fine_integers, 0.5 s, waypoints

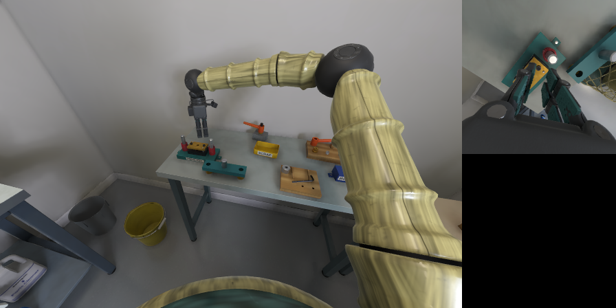R 806 62 1002, 0 0 -100, -100 -10 0, 23. Camera 136 -9 1385, 78 -8 -62, -10 -99 0
80616,6155,100230,-23267,21098,-2,2293

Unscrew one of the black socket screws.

80584,6197,99164,-23304,21131,114,1724
